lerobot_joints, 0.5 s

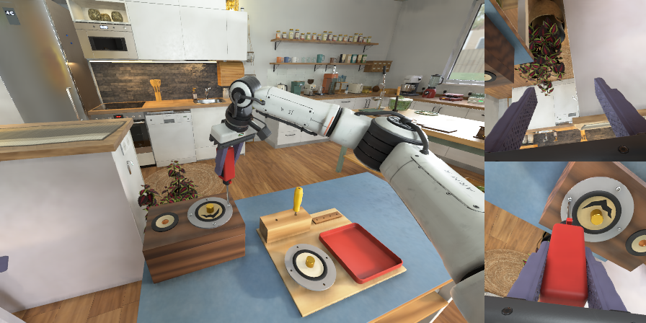R joints 101 41 -85 73 -93 84 -160, 638 -266 309, 37 7 -93, -22 98 -1, 42. L joints 130 70 -124 128 -116 49 -125, 534 246 308, 74 -20 -64, 26 97 0, 80. Torso joints 400. Base. Camera 147 -45 599, 77 -45 -45, -50 -87 0
{"right_j1.pos": 101.3, "right_j2.pos": 40.9, "right_j3.pos": -85.4, "right_j4.pos": 73.5, "right_j5.pos": -93.4, "right_j6.pos": 83.5, "right_j7.pos": -159.6, "right_grip.pos": 33, "left_j1.pos": 129.6, "left_j2.pos": 69.6, "left_j3.pos": -123.8, "left_j4.pos": 127.6, "left_j5.pos": -116.1, "left_j6.pos": 49.5, "left_j7.pos": -125.2, "left_grip.pos": 62, "t1.pos": 399.5, "forward.pos": 0.0, "left.pos": 0.0, "turn_left.pos": 0.0}

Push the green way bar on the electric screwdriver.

{"right_j1.pos": 101.5, "right_j2.pos": 40.7, "right_j3.pos": -85.0, "right_j4.pos": 72.8, "right_j5.pos": -92.7, "right_j6.pos": 83.9, "right_j7.pos": -160.0, "right_grip.pos": 25, "left_j1.pos": 129.7, "left_j2.pos": 69.6, "left_j3.pos": -123.8, "left_j4.pos": 127.6, "left_j5.pos": -116.0, "left_j6.pos": 49.6, "left_j7.pos": -125.3, "left_grip.pos": 62, "t1.pos": 399.0, "forward.pos": 0.1, "left.pos": 0.1, "turn_left.pos": 0.0}
